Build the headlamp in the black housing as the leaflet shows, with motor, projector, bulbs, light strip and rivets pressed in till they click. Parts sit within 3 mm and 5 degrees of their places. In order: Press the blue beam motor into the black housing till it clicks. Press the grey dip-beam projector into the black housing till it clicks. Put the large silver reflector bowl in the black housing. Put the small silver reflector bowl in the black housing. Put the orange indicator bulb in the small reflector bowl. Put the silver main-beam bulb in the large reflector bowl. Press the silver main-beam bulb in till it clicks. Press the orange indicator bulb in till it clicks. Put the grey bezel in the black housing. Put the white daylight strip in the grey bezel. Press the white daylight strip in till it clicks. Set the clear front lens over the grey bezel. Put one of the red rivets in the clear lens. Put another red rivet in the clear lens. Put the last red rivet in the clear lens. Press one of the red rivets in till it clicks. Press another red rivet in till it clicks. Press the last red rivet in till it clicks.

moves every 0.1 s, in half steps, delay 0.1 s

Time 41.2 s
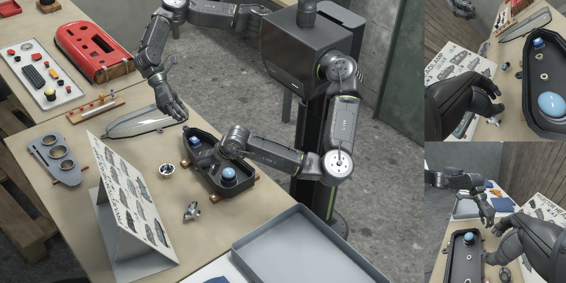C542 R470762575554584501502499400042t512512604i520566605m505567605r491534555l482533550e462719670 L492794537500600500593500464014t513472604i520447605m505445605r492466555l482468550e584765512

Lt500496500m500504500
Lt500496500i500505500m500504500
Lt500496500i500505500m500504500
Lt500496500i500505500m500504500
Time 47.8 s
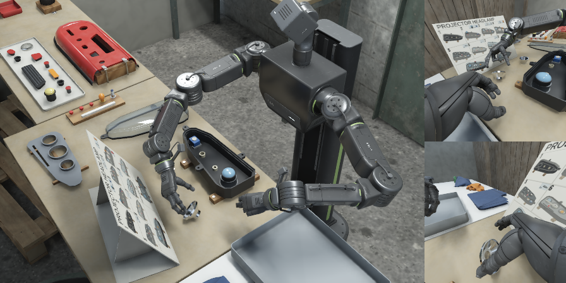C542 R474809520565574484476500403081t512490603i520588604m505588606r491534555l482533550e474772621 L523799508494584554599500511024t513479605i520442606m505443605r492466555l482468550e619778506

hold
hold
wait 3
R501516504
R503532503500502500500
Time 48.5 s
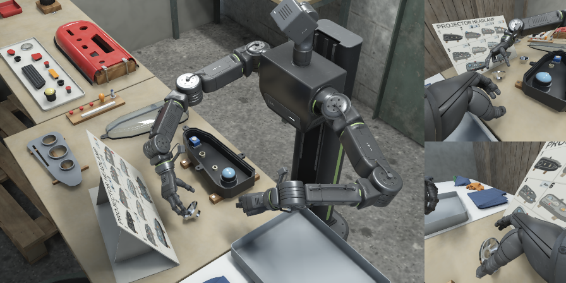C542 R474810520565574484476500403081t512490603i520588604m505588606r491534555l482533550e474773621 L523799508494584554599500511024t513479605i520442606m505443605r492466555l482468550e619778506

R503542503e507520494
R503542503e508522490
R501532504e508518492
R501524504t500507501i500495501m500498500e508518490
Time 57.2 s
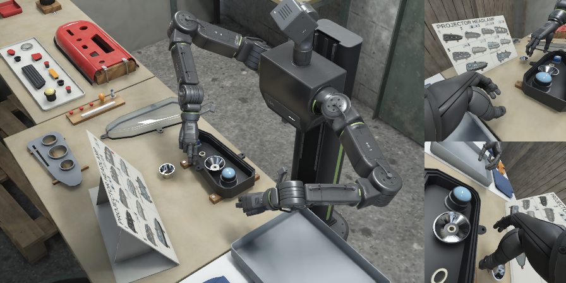C542 R474802568494600499499499400069t512500605i520582606m505581605r491534555l482533550e468735662 L523799508494584554599500511024t513479605i520442606m505443605r492466555l482468550e619778506

R404544501501516494500t500496499i500501499m500501500
R425552503500514498500
R451550501500510500500
R476540501500506500500
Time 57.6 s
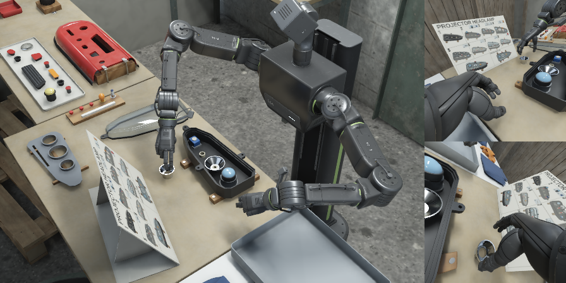C542 R456809568499600500490500401071t512498605i520581605m505581605r492534556l482533550e464744663 L523799508494584554599500511024t513479605i520442606m505443605r492466555l482468550e619778506

R492530502500504500500
R498518502
R500510502
hold
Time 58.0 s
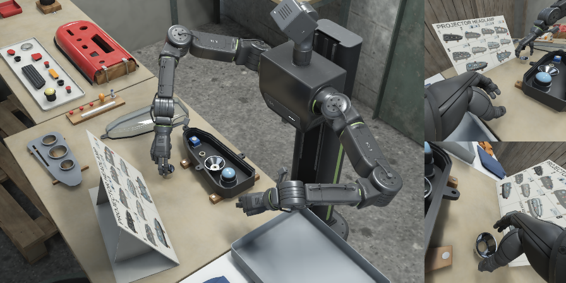C542 R453815568500600500487500401071t512498605i520581605m505581605r492534556l482533550e463747661 L523799508494584554599500511024t513479605i520442606m505443605r492466555l482468550e619778506

hold
hold
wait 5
R502500500
hold
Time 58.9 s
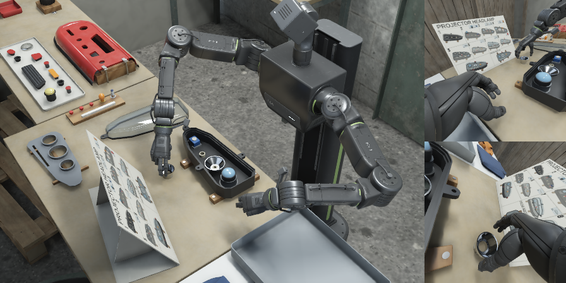C542 R453816568500600500487500401071t512498605i520581605m505581605r492534556l482533550e463747661 L523799508494584554599500511024t513479605i520442606m505443605r492466555l482468550e619778506

hold
hold
hold
R501508504498500498500e499502496
R499516504
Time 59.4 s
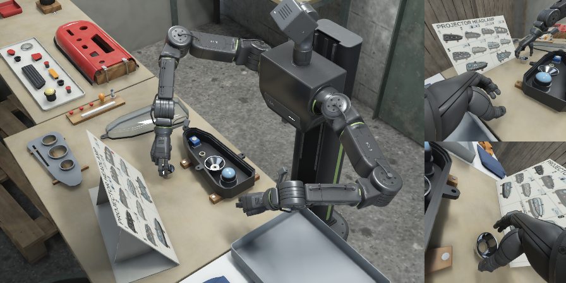C542 R453816568500600500487500401071t512498605i520581605m505581605r492534556l482533550e463747661 L523799508494584554599500511024t513479605i520442606m505443605r492466555l482468550e619778506

R498518502
R500514502t500502500i500497500m500497500
R502510502t500504500i500495500m500495500
Rt500504500i500495500m500495500
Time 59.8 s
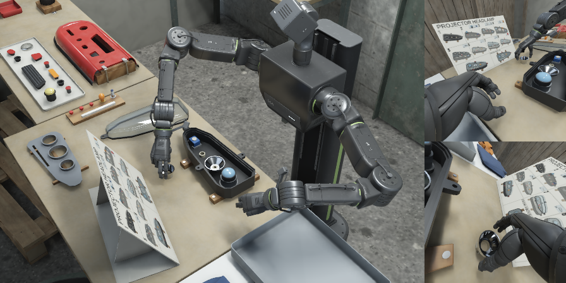C542 R453819568500600499487499401069t512499605i520580605m505580605r492534556l482533550e463748660 L523799508494584554599500511024t513479605i520442606m505443605r492466555l482468550e619778506

Rt500504500i500495500m500495500
R500500502t500504500i500495500m500495500
Rt500504500i500495500m500495500
Rt500504500i500495500m500495500
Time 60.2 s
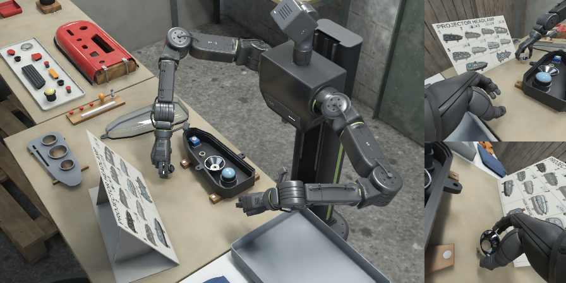C542 R453820568500600499487499401057t513504605i520573605m505574605r492534556l482533550e463748660 L523799508494584554599500511024t513479605i520442606m505443605r492466555l482468550e619778506

Rt500504500i500495500m500495500
Rt500504500i500495500m500495500
Rt500504500i500498500m500495500
Rt500499500i500501500m500498500
Rt500506500i500497500m500498499r500500499l500500499
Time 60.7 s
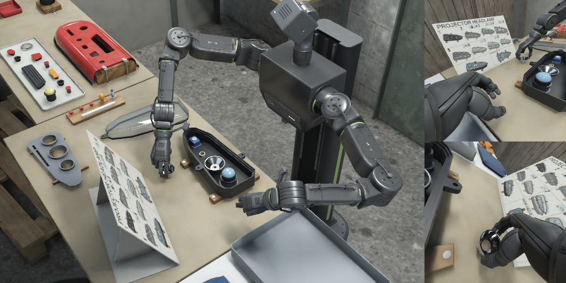C542 R453820568500600499487499401049t513506605i520569605m505568606r492534556l482533550e463748660 L523799508494584554599500511024t513479605i520442606m505443605r492466555l482468550e619778506

Rt501514499i499493500m500495499r500500497l501500498
Rt501520498i499490499m500492498
Rl501500498
Rt501519498i499489499m500490498r500500498l501500498
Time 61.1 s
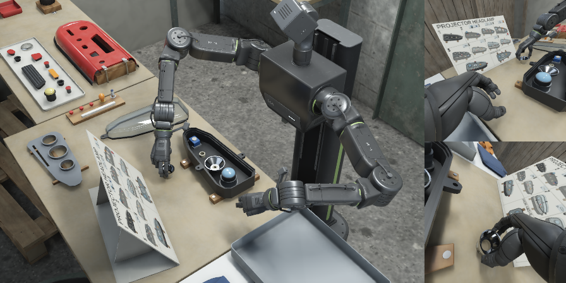C542 R453820568500600499487499401047t513508605i520568605m505567605r492534553l482533549e463748660 L523799508494584554599500511024t513479605i520442606m505443605r492466555l482468550e619778506

Rr500500498
Rr500500498l500500498
Rr500500498l500500498
hold
R503496503t501520497r500500498l500500498
R503476503500498500500
R503450505500496500500
